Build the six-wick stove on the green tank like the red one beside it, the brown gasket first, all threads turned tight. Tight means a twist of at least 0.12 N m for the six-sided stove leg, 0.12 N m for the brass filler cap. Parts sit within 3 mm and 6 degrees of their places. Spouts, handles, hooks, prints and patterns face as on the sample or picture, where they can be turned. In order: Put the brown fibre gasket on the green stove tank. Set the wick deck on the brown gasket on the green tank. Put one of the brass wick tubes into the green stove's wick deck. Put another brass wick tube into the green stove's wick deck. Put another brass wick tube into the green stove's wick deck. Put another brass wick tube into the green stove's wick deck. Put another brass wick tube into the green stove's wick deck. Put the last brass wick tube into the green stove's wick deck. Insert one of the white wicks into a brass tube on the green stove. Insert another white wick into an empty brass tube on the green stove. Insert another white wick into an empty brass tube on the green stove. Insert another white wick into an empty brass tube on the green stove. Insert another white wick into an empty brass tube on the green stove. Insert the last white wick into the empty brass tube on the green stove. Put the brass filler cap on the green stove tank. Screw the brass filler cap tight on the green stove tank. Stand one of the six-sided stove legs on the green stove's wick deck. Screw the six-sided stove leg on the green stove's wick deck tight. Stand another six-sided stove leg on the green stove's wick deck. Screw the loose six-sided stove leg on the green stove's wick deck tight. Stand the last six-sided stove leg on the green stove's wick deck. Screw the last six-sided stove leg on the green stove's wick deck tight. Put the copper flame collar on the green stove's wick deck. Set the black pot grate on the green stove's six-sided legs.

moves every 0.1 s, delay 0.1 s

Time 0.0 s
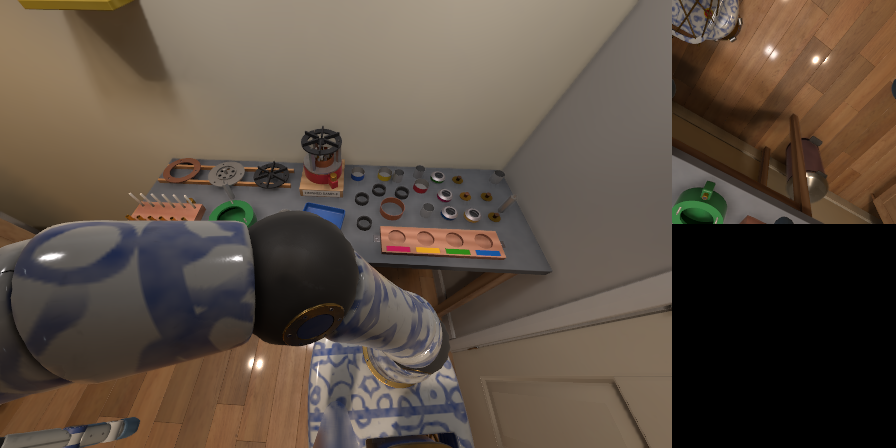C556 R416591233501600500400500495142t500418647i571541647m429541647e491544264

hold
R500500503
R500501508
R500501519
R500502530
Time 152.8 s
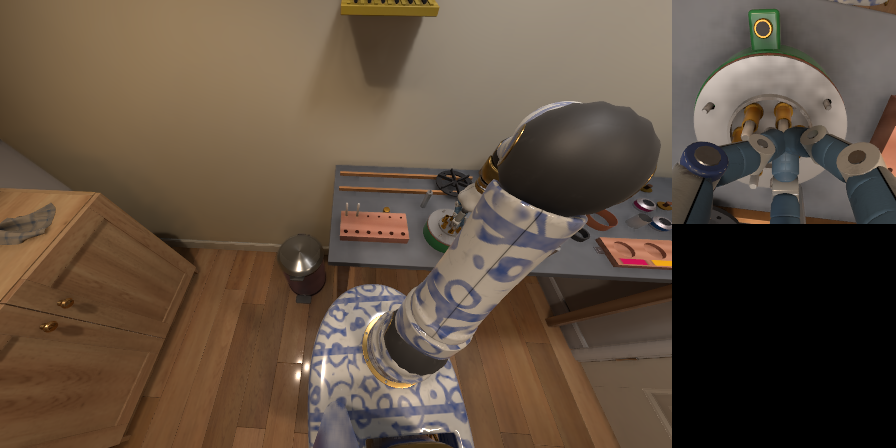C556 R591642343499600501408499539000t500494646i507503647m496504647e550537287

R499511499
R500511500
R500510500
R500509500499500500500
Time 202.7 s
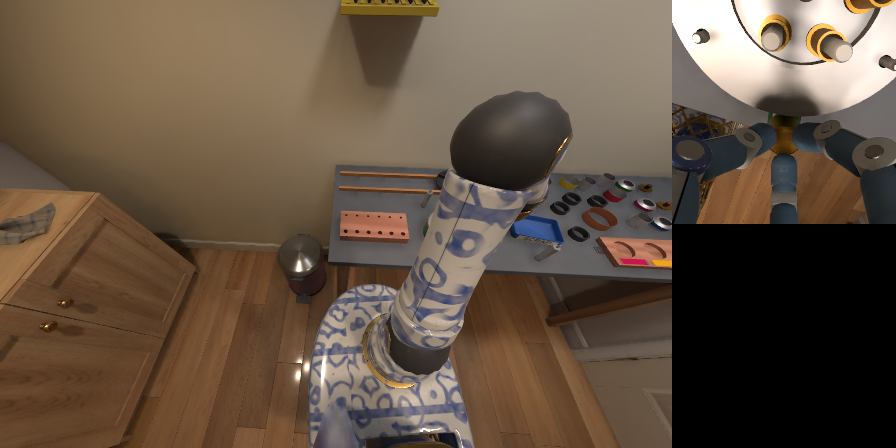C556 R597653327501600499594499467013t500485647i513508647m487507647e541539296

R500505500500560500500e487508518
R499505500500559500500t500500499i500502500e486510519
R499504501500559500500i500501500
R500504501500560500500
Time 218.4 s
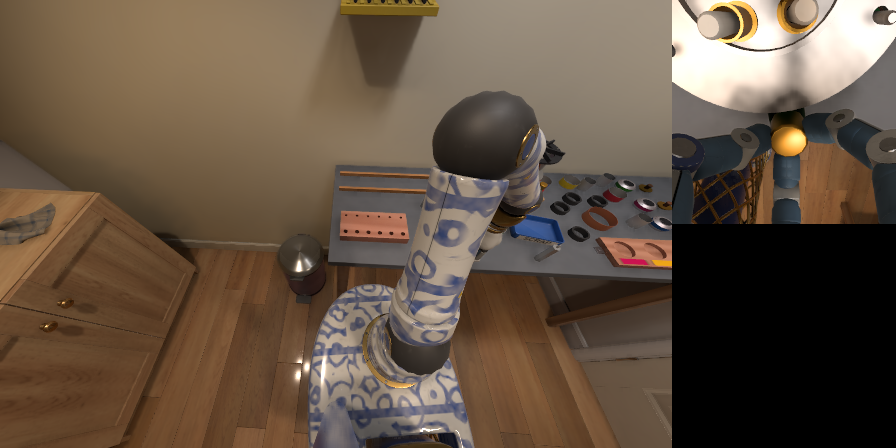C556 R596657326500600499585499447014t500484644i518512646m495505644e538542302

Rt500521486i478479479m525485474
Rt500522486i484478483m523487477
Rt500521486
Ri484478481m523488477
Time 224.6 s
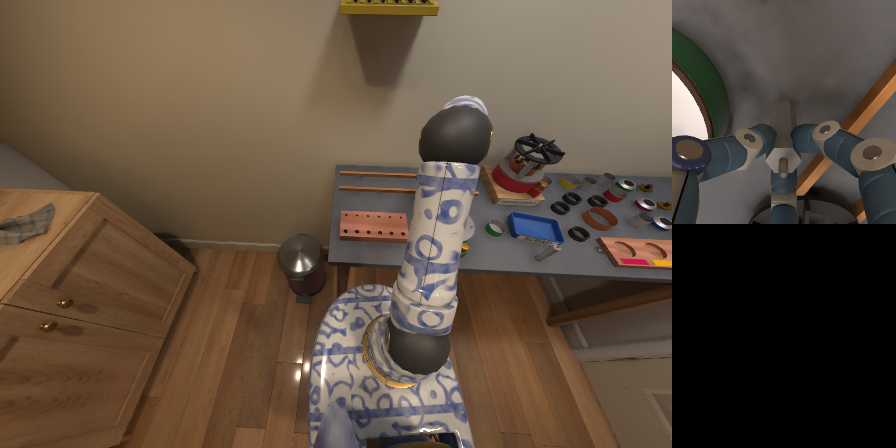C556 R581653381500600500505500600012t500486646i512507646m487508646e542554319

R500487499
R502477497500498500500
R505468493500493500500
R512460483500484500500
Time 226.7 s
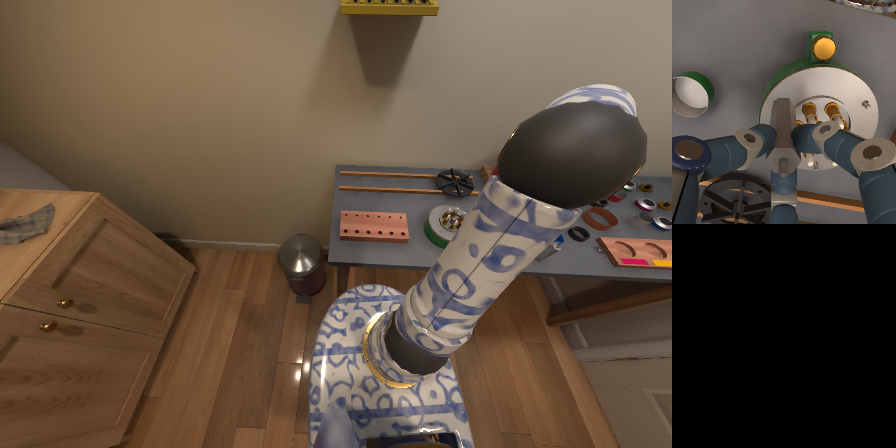C556 R607629344500600501406500534012t500486646i512507646m487508646e551538290

R503498507499500500500i471482476
R504499508
R504501508
hold
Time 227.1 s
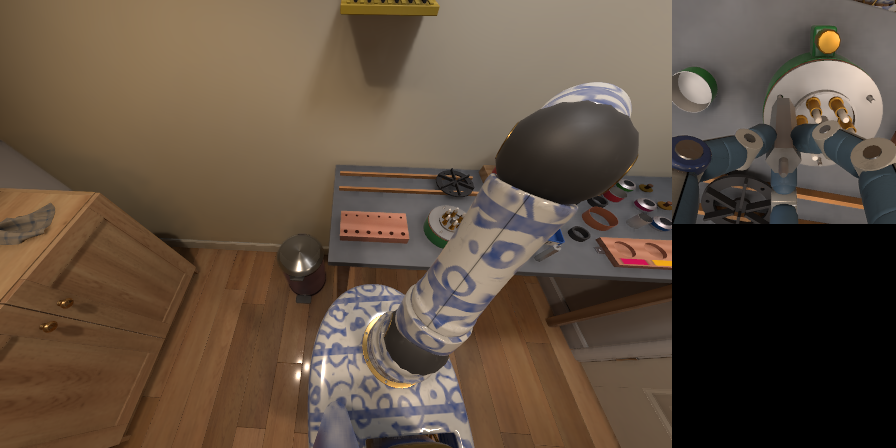C556 R608629346500600500406500534012t500486646i512507646m487508646e552539292

hold
hold
hold
R500501501
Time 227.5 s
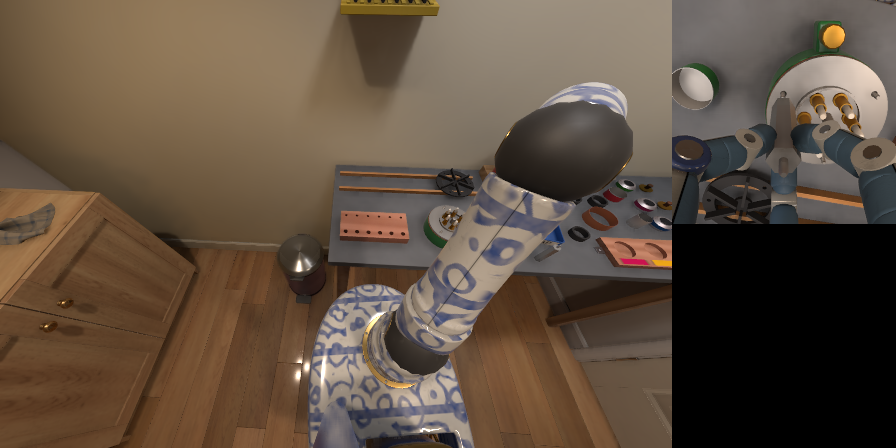C556 R608629347500600500406500534012t500486646i512507646m487508646e553540293

R500504501
R500505501
R500505500
R500505500
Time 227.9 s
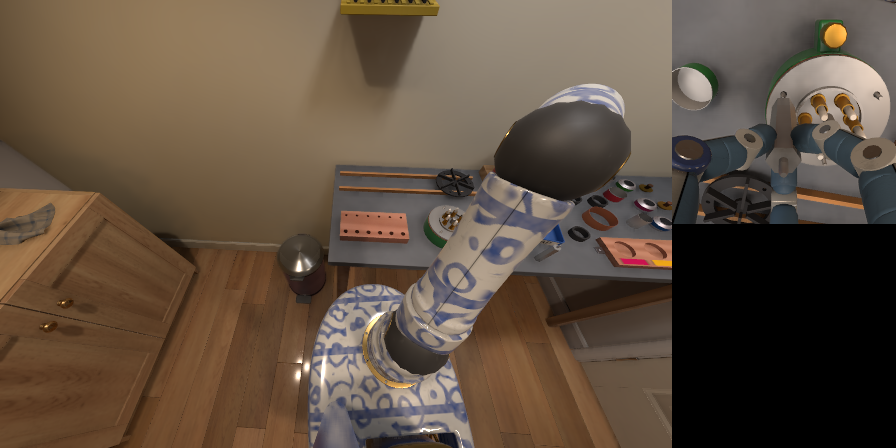C556 R608631348500600500406500534012t500486646i512507646m487508646e553540294

R500506500
R500506501
R500506500
R500505500
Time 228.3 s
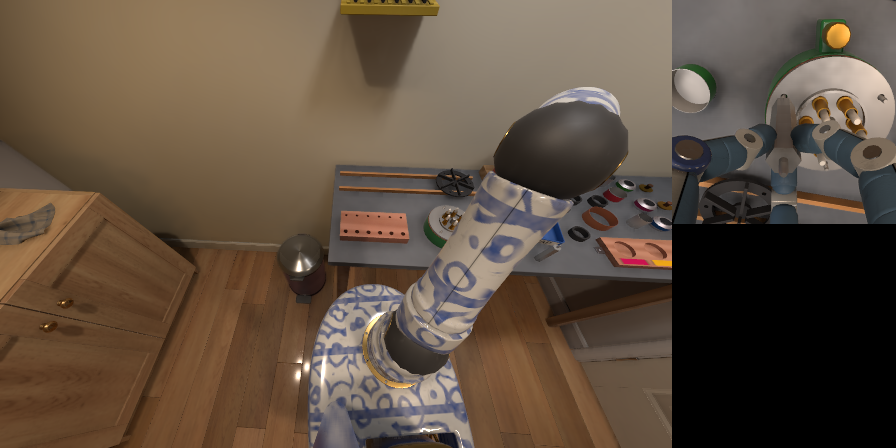C556 R608633348500600500406500534012t500486646i512507646m487508646e554541295

R501505500
R501505500
R500505500
R500504500
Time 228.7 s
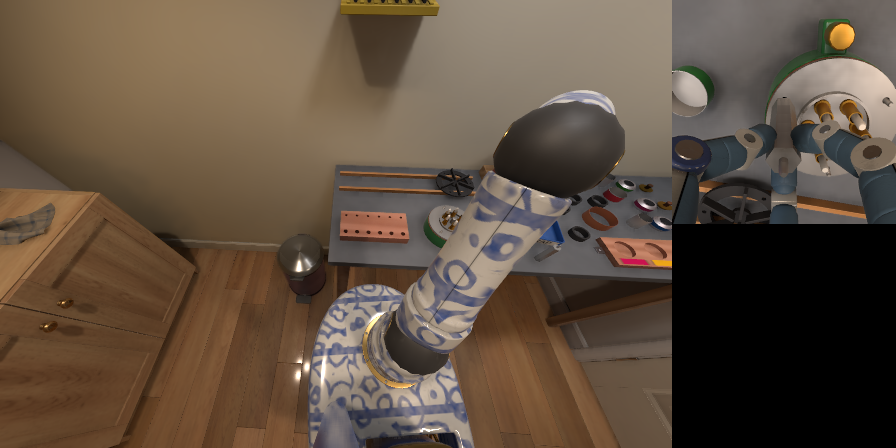C556 R609636348500600500406500534012t500486646i512507646m487508646e554541296

R500504500
R500504500
R500504500
R500503500
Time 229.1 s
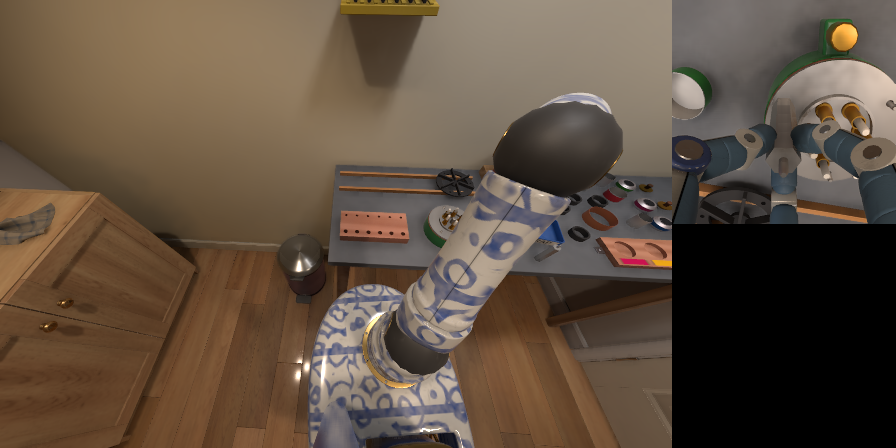C556 R609638348500600500406500534012t500486646i512507646m487508646e555541296

hold
R500499500
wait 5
R500500500500504500500t500529480i466479468m534479469
R500500500500509500500t500530479i465478466m535479467
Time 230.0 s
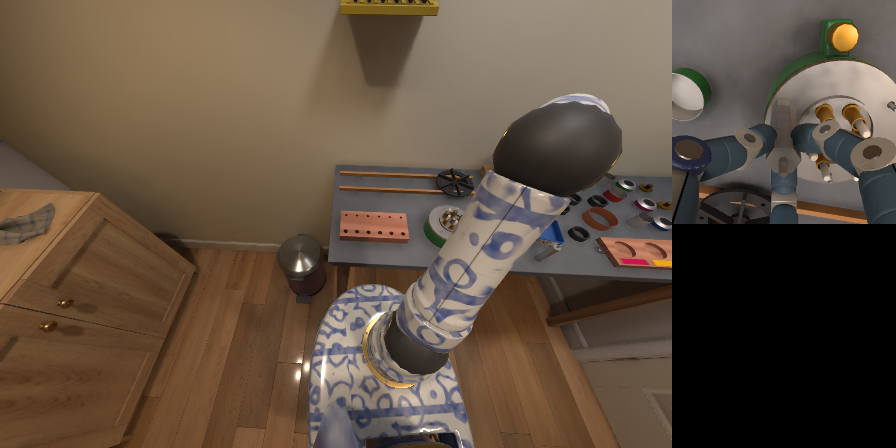C556 R608638348500600500406500534012t500486646i512507646m487508646e555542296

R500500500500520500500m536479467
R500500500500532500500
R500500500500544500500
R500500501501552500500
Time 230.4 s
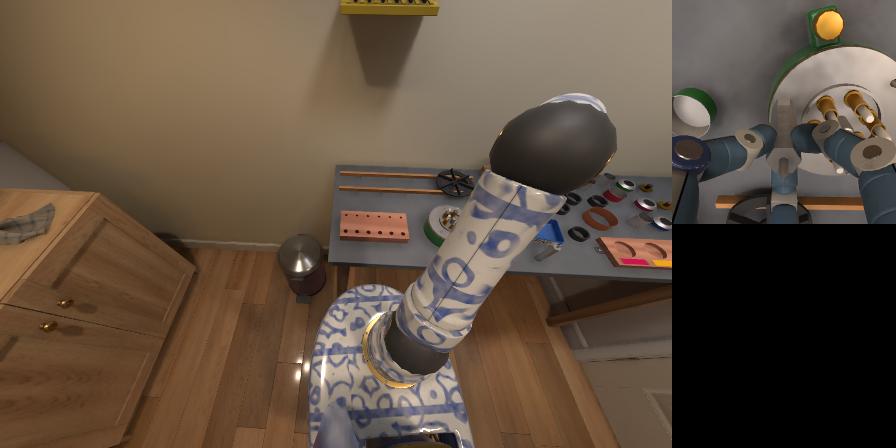C556 R609638348500600500419500559012t500486646i512507646m487508646e554542297

R500500501501556500500
R500500500501557501500
R500500501500557501500
R500500501500557501500
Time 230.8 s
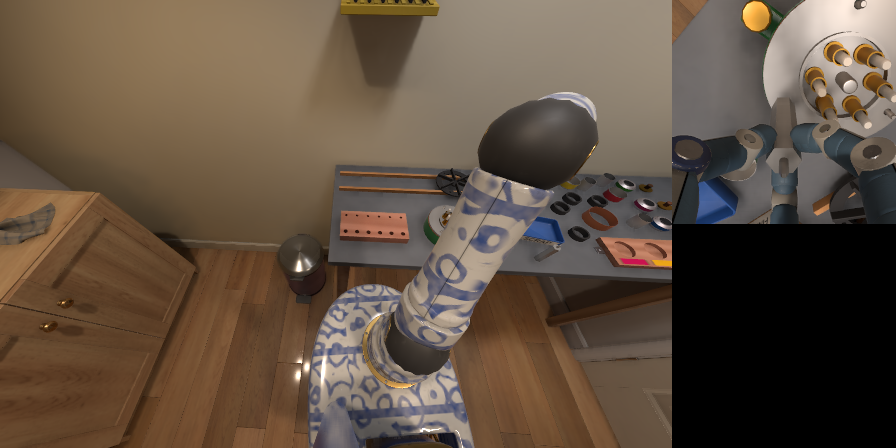C556 R608638348500600501485499599012t500486646i512506646m488508646e551542299

R500500501501557500500e489503510
R500500500501556500500
R500500501500556500500
R500500501500556501500
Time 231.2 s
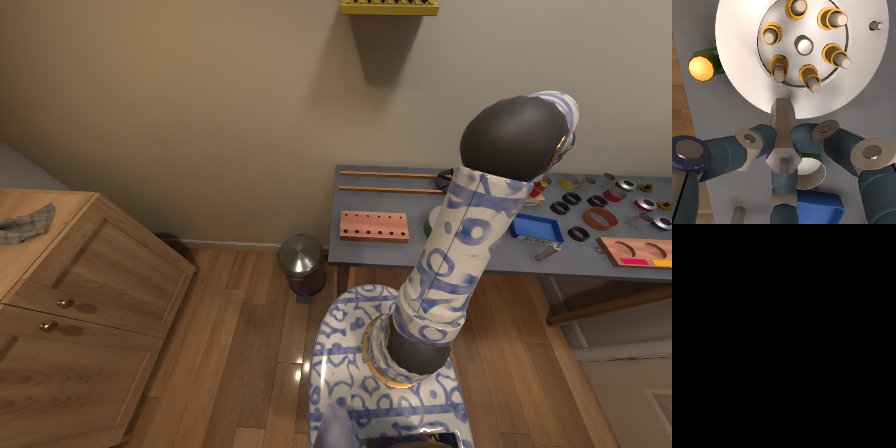C556 R609638348501600501563499578012t500486646i512506646m487508646e548543303

R500500501501556501500
R500501500501556500500
R500500500500556500500e488508514
R500500501500557501500
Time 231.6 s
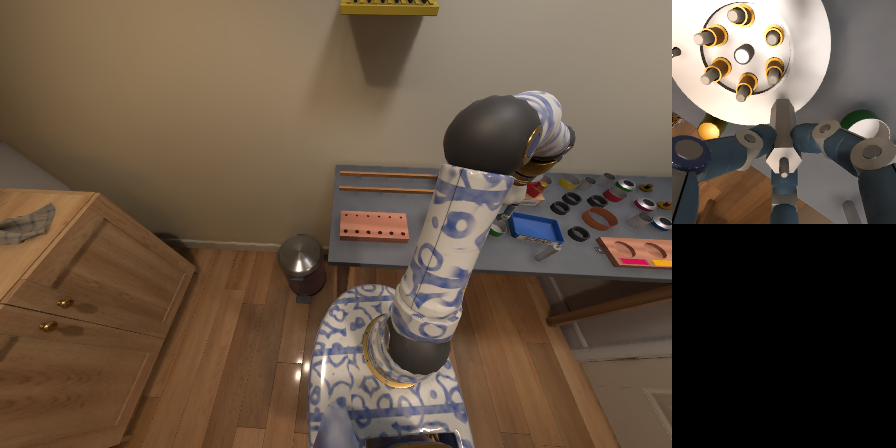C556 R608638348501600501600499508012t500486646i512507646m488508646e544545307

R500501500500557500500
R500501500500556500500
R500501500501556500500i464479466m535478467
R500501500501556500500
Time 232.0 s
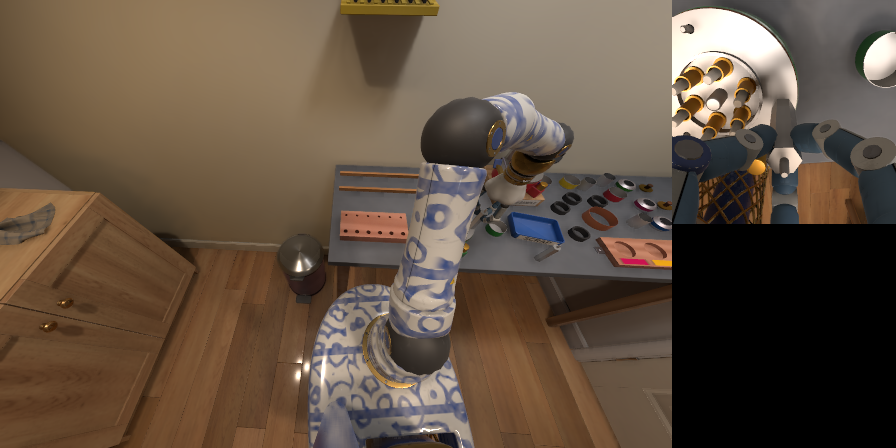C556 R609638348501600500573499432012t500486645i512507646m488508646e539549313

R500501500500557501500e489515519
R500501500500557501500
R500501500500557500500
R500501500500555500500
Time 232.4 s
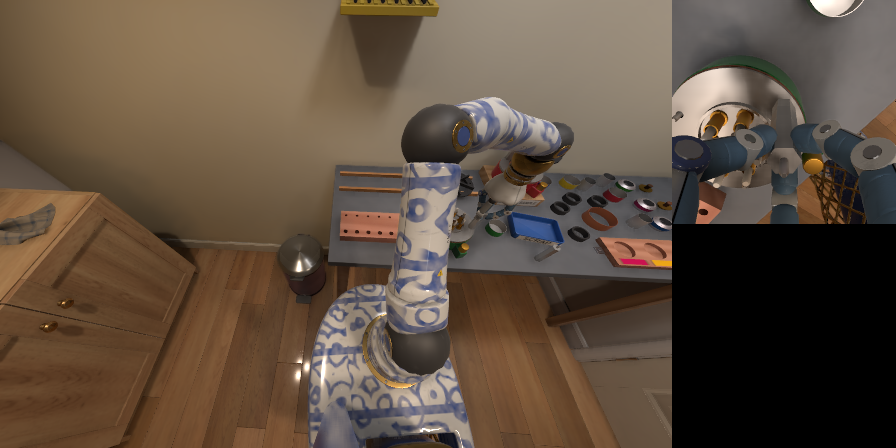C556 R609639348501600500500500400012t500486645i512507646m487508646e534555320

R500501500500548501500
R499501500501540501500e494515512
R499501500500527500500
R499501500500515500500
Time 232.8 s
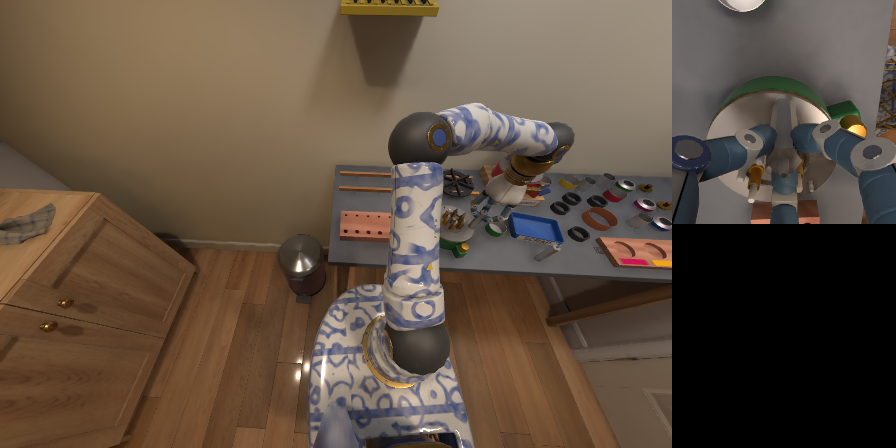C556 R609638348501600500435500424012t500486645i512507646m487508646e531561326

R500501500500506500500
hold
hold
Rt500516491i479488486m520487487
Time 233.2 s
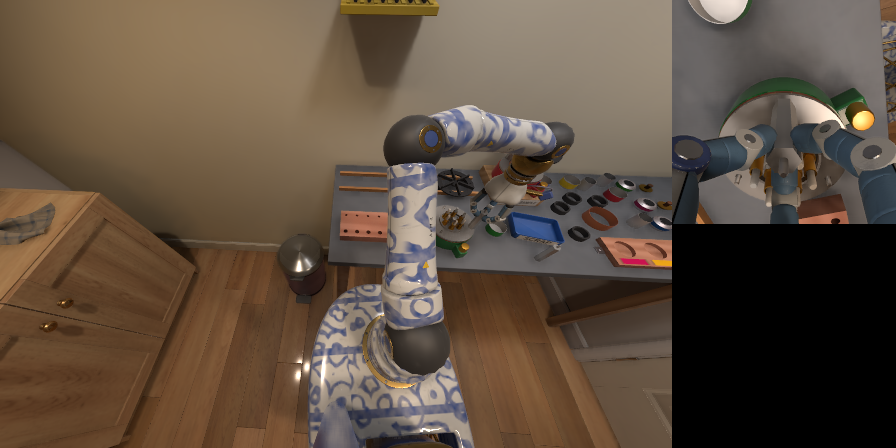C556 R609638348501600499425500434013t500485646i512507646m487508646e531563327

Rt500499500i499500500m501500500
Ri501500500m499500500
Rt500499500i501501500m499501500
Rt500499499i501501499m499501499
Rt500498500i501501500m498501500
Rt500492500i507505500m493504500
R500500500t500491501i509505500
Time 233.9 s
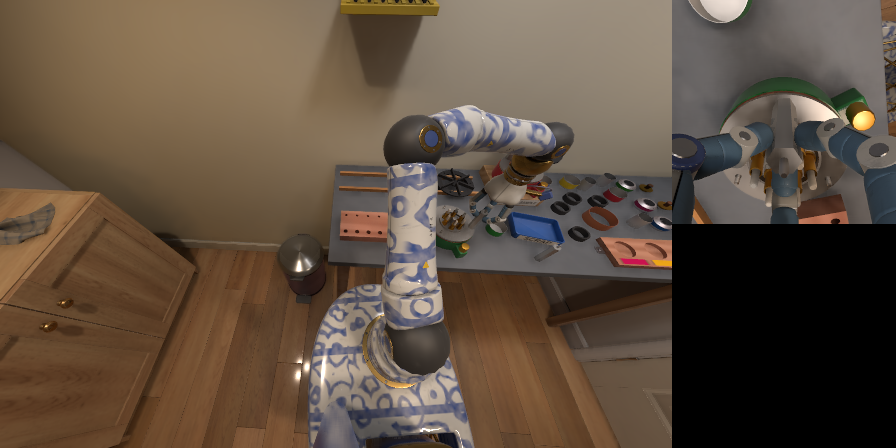C556 R609638348501600499425500434018t500483646i515508646m485509646e531563327

Rt500494501i506504500
Ri503501500
hold
hold
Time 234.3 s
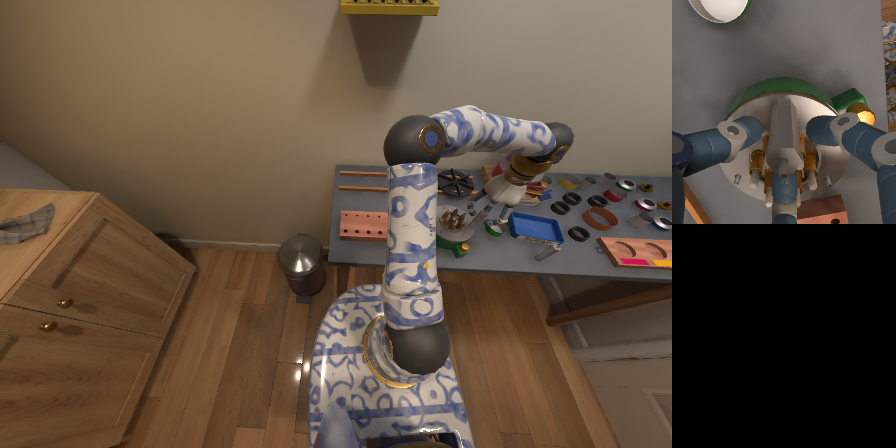C556 R609639348501600499425500434034t500475647i522513646m479513646e531563327

R500500500500497500500
R500500500500494500500
R500500500500486500500
R500500500500474500500
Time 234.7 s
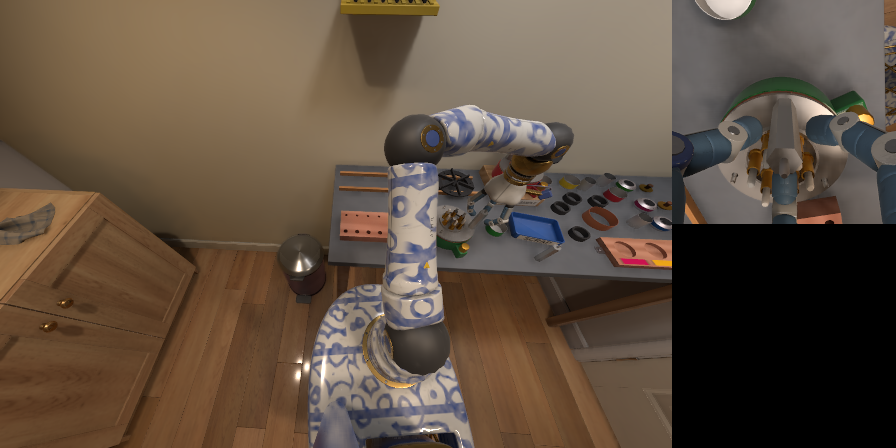C556 R609639348501600499429500429034t500475647i522512646m479513646e531562327

R500499500500461500500
R500499500500451500500
R500499500500445500500
R500500500500444500500
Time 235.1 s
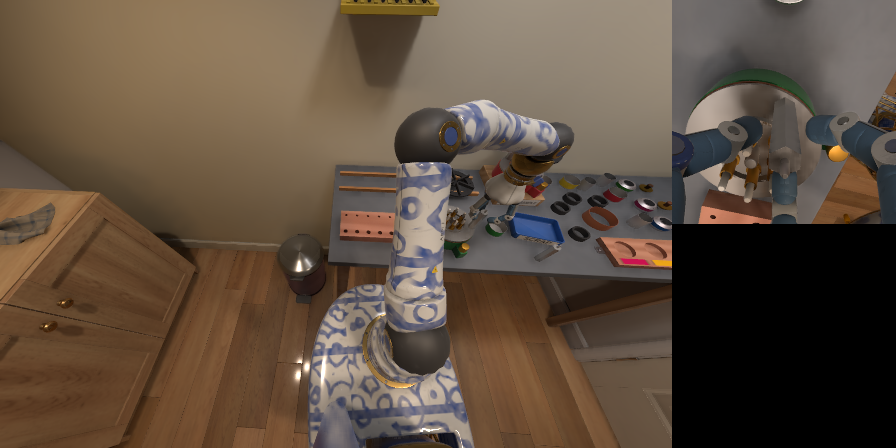C556 R609639348501600500482500402034t500475647i522512646m479513646e533557322

R500500500500443500500
R500499499500444499500e509488486
R500499500500444499500
R500500500499444500500
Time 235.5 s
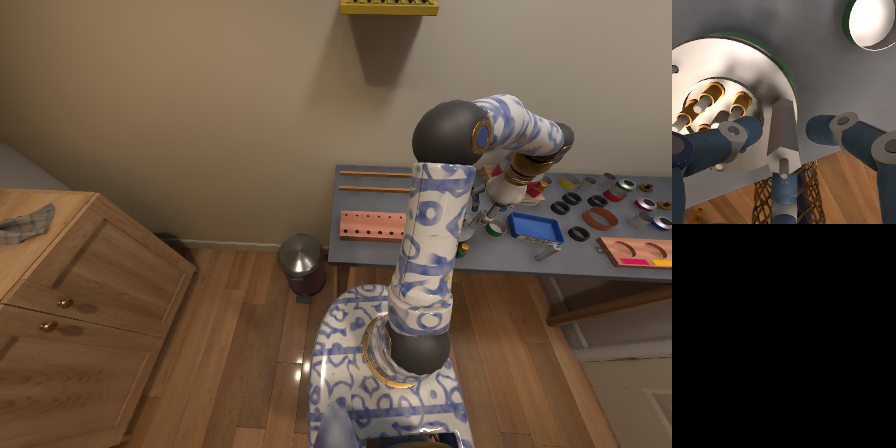C556 R609639348501600500560499420034t500475647i522512646m479513646e538551316

R500500500499443500500
R500499500500443500500
R500499500500444500500
R501500500500444500500
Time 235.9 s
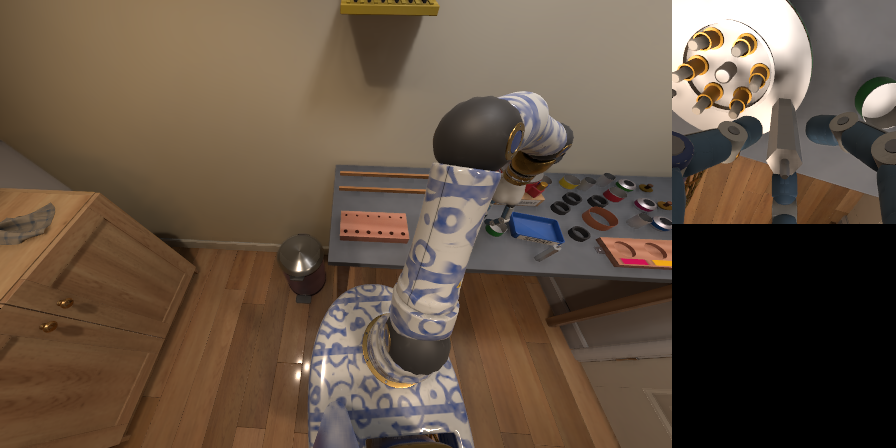C556 R609639348501600500599499490034t500475647i522512646m479513646e542547310

R500500500500444500500
R500499499500443500500
R500499499499444500500
R500500500499444500500e506497493
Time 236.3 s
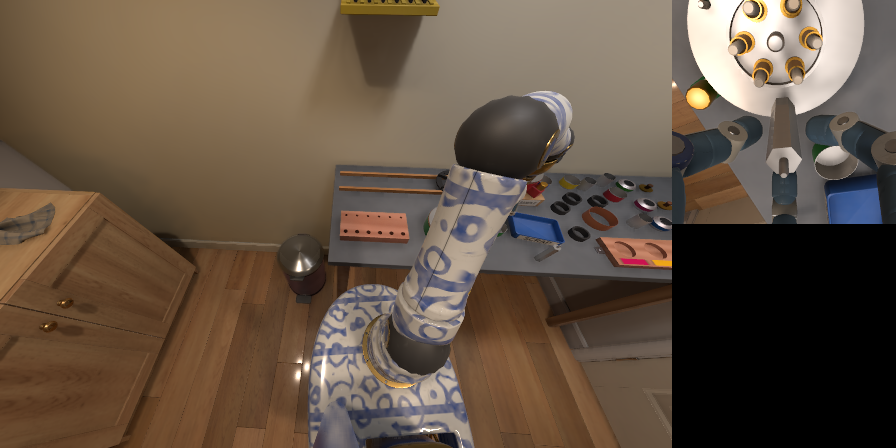C556 R609639348501600500575500566034t500475647i522512646m479513646e547544304

R500500501500443500500
R500500500500443500500
R500499499500444499500
R500500500500444499500
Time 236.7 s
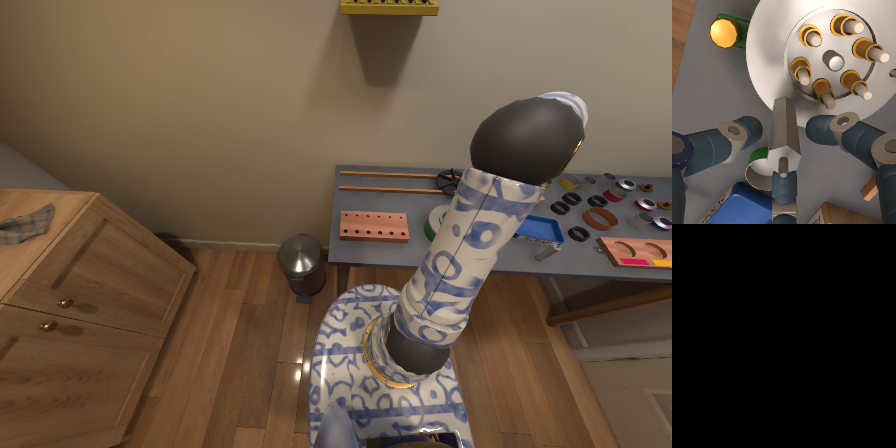C556 R609639348501600500502500600034t500475647i522512646m479513646e550543301

R500500500499443500500
R500499500499443500500
R500499500500448500500t500506500i495498500m504497500
R500500500500455500500i491495500m508495500
